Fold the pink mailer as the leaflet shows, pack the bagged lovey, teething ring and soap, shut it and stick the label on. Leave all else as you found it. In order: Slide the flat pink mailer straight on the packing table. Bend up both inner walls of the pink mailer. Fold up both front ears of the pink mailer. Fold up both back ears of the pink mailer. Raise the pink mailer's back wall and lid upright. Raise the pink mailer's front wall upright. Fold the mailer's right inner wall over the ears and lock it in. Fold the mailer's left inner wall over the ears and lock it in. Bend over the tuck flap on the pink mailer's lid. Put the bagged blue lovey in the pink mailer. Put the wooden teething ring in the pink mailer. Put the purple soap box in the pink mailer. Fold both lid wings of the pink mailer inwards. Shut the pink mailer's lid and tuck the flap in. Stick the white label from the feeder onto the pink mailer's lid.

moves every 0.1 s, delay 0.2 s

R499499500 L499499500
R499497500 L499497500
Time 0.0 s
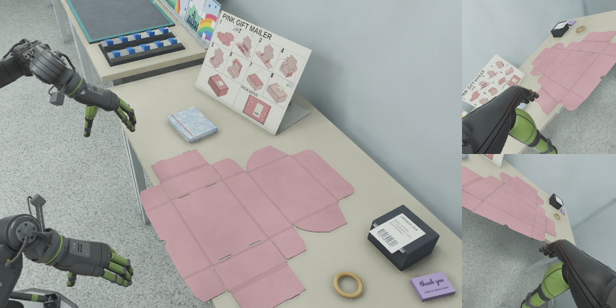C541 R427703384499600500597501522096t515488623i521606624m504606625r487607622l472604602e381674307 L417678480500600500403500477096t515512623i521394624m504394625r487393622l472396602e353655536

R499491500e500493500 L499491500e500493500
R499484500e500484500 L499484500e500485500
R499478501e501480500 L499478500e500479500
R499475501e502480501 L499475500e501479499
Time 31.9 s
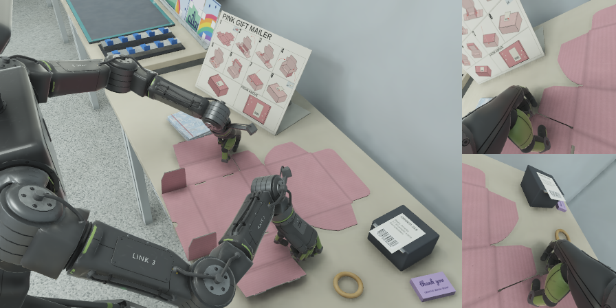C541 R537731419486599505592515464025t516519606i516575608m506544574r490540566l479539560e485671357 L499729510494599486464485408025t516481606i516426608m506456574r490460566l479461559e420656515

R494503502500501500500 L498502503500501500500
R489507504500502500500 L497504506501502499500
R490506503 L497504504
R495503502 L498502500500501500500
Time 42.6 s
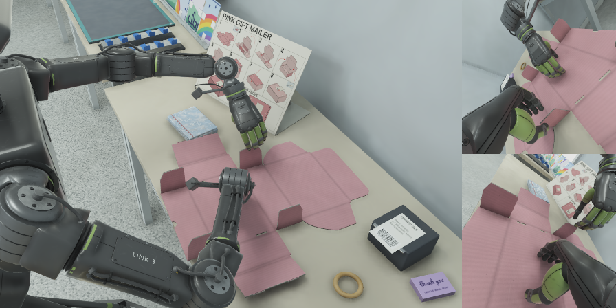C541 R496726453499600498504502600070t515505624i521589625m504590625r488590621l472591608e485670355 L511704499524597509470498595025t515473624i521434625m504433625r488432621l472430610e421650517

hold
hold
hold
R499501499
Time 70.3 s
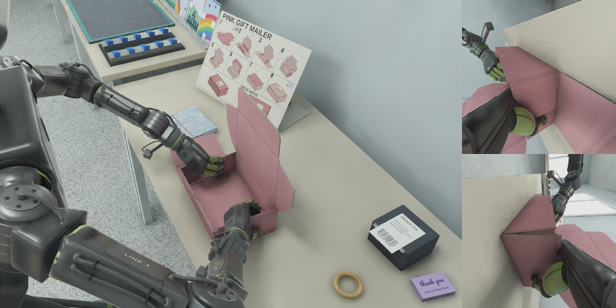C541 R511722433561565545457480588024t515531623i521572625m503568626r488565622l472567609e489647330 L488720488574556538468480592000t517460624i525446627m505449624r488451620l472451609e382668526

Rt503512497i499493499r500496499l500498500
Rt503513497m500489497
Rt503514496i500493499
R501504498t504516495i500492498m500488496l500498500
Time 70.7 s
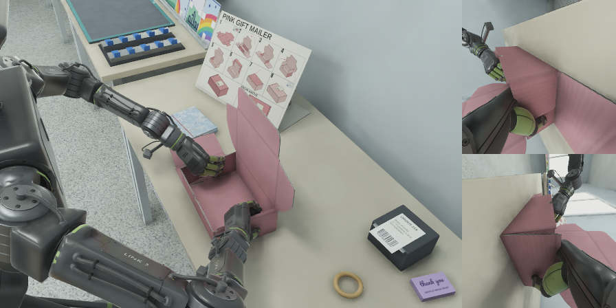C541 R511722432561566544458480588019t514533622i521568625m504566626r487563622l472565609e489647330 L488720488574556538468480592000t517460624i525446627m505449624r488451620l472451609e382668526

R501507498499499498500t504517495i500491498m500487496r501496499
R501510498t505518494
R500512498498500498500t503519493i500490497
R500512498498500498500t504520492m501489496r500497499
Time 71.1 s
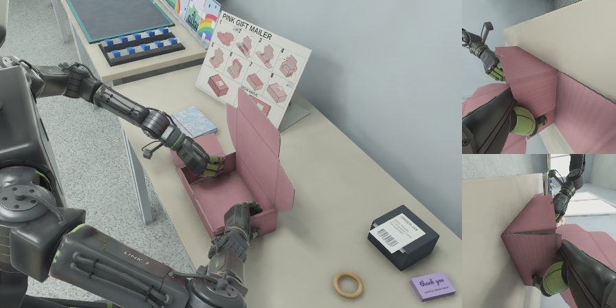C541 R511722432561566543457482589017t514533623i521566624m503564626r488563622l472562609e489646331 L488720488574556538468479592000t517460624i525446627m505449624r488451620l472451609e382668526

R500512499498499497500t505522492i500491498m501489496r500497499l501498500
R500512500499498497500t505522492i499492498m501489496
R499513500499498497500t505522491i499492497r500497499
Rt505523490m501490496
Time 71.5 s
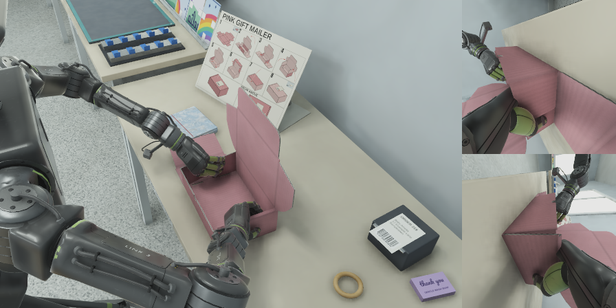C541 R511723432562568539459487590010t512536622i521560624m504560625r488561621l473561609e491643334 L488720488574555538468479592000t517460624i525446627m505449624r488451620l472451609e382668526

R499512500500498497500
Rt506522491
R499512501l500499500
hold
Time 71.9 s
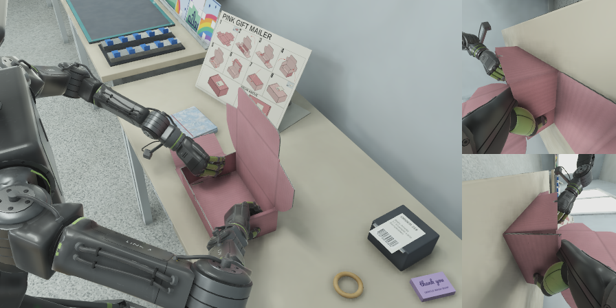C541 R512723432563569536459489591006t512537621i520558622m504558625r488560621l473561609e492641335 L488720488574555538468479592000t518460624i525446627m505449624r488451620l472451609e382668526

Rt505518493i500498500m500493497
R499513501501498497500t505515494i500499500m500494497r500499500l500499500
R499514501500498496500t505514496i500500501m500495498
R499515501500497496500t505512496i500501500
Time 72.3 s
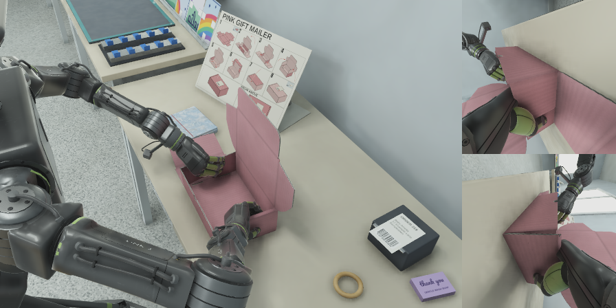C541 R511723432563569536459490591006t512537621i520557622m504558625r488560621l473560609e493640336 L488720488574555538468479592000t518460624i525446627m505449624r488451620l472451609e382668526

R499515501499497496500t505511497m500496498
R499515501499498495500i500502500
R499514501499498495500t505510497
R499515500499498496500m500497499
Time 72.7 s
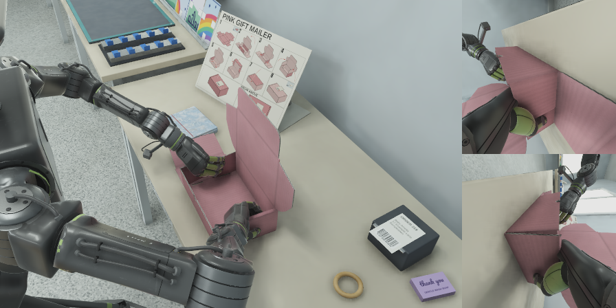C541 R511723432564569534459494591006t512536622i520558622m504557624r488559621l473560609e493638338 L488720488574555538468479592000t518460624i525446627m505449624r488451620l472451609e382668526

R499515501499498495500
R499516500499499495500
R499516500499499495500t504510497
hold
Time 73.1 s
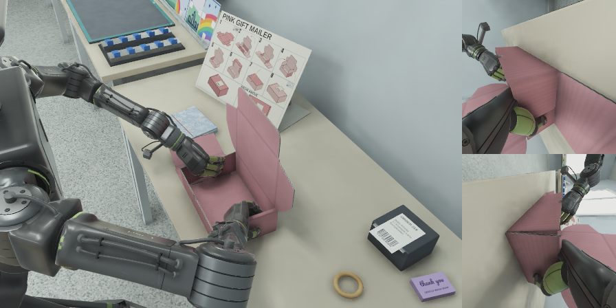C541 R511723432564570532458497591007t512536622i520559623m504556624r488559621l473560609e494636340 L488720488574555538468479592000t518460624i525446627m505449624r488451620l472451609e382668526

hold
Rt505512496
R500511499502499496500t506521491i500495498m501494497r500498500
R499507499503498496500t506525489i500493498m501493497
R499504499505498496500t506527489i500492498m501491497r500498499l500498500
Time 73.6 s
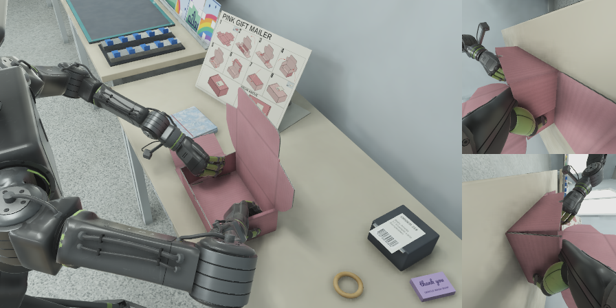C541 R511724432564570531458498591007t512536622i520559623m504556624r488559621l473560609e495635342 L488720488574555538468479592000t518460624i525446627m505449624r488451620l472451609e382668526

R499503499505498497500i500493498r500497499
R499503499505498498500t506527488i500493498m500490496
R500502498506498498500r500498500l500498499
R500502498506498499500
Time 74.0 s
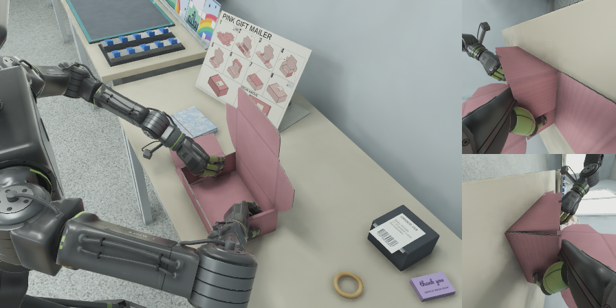C541 R512723432564569533458496591004t513537622i521556622m505556625r487557621l473558609e494637339 L488720488574556538468480592000t518460624i525446627m505449624r488451620l472451609e382669526

R500501498506498499500r501497499
Rr501496499
hold
Rl500498500
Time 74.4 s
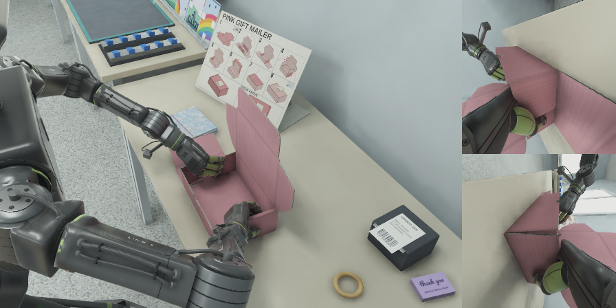C541 R511723432563569535459492591004t513537623i521555623m504556626r487558621l472559609e493640336 L488720488574556538468480592000t517460624i525446627m505449624r488451620l472451609e382669526

hold
R499502498t505526488i499495498
R499504498t504523490i500496498m500491495
R499507499t504521492i500497499m500492496r500497499
R499509500t504519492i500498499
R499510500t504518493i500499499m501493497
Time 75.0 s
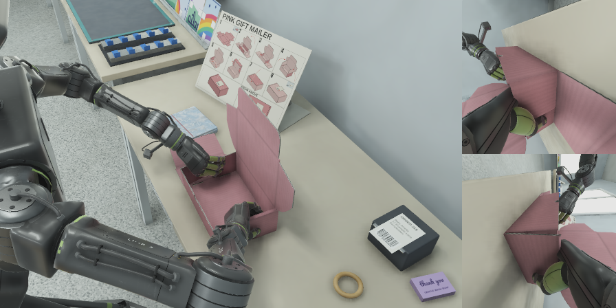C541 R512723431563569536459491591004t513537623i520556623m504556626r488558622l473559610e493640336 L488720488574556538468480592000t517460624i525446627m505449624r488451620l472451609e382669526

Rt504518494i500499500
Rt504517494m500494497
Ri500499500
Rt504517494
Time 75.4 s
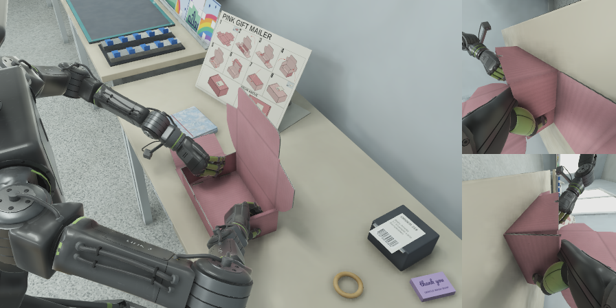C541 R512723432563569536459490591005t513536623i521556623m504556625r488557622l472559609e492641336 L488720488574556538468479592000t517460624i525446627m505449624r488451620l472451609e382669526

R499510499t504516495i500500499
R499512499t504515495i500501500r500498499
R499514500502498496500m501495498
R499514500500498495500t504515495
R499515500t504514495
R499515500500498495500
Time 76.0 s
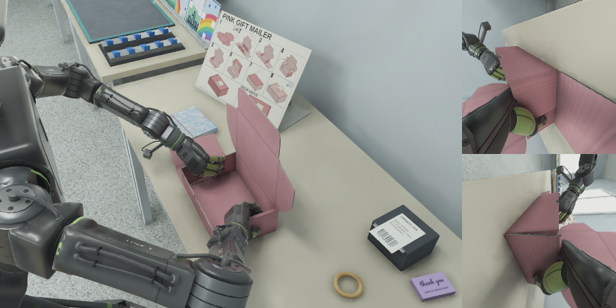C541 R512723432563569535459491591006t512536623i521557623m504556625r487557621l472558609e493641336 L488720488574555538468479592000t517460624i525446627m505449624r488451620l472451609e382669526

R499515500499498495500t504514496
R499515500499498495500
Rt504513496
R499516500499499494500
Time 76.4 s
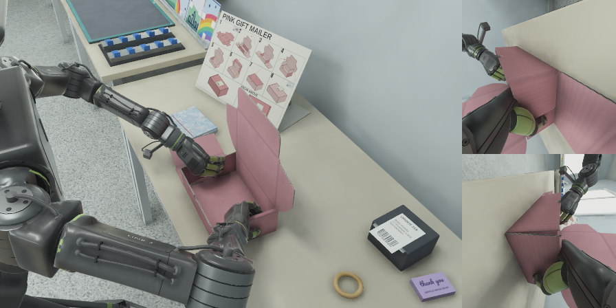C541 R512723432563570533458495591006t512536623i521557623m504556625r487557621l472558609e494638338 L488720488574555538468479592000t517460624i525446627m505449624r488451620l472451609e382669526

hold
R499516500500499495500
R499516500
Ri500501500
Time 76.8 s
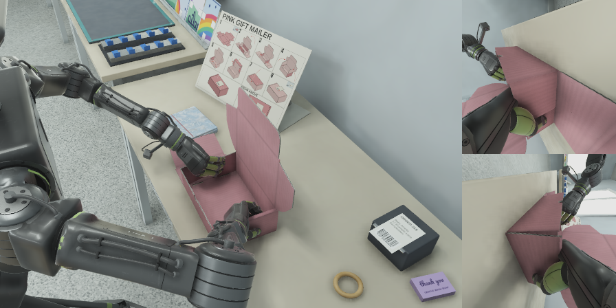C541 R512723432564570532458498591006t512536623i521557623m504555625r487556621l472557609e494636340 L488720488574555538468479592000t517460624i525446627m505449624r488451620l472451609e382668526

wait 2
R499513500
R499510500 L500502501500500501500
R499507500e497514495
R498504500e497512493 L500501501501501501500
